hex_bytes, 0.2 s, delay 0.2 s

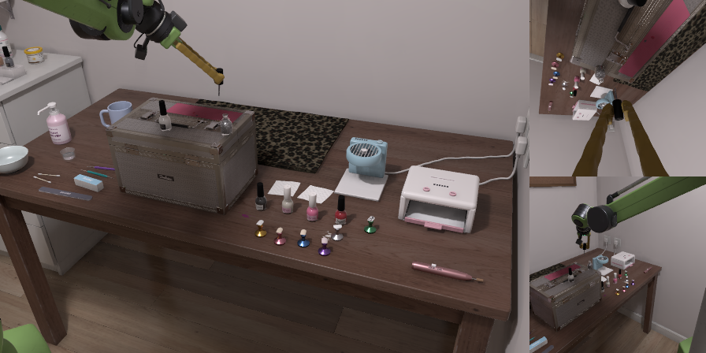R -137 418 1134, 59 75 29, -34 -9 94, 16. Camera 1507, -2 53 85, 100 4 0

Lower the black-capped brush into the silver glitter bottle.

8887848327F771977FFFF
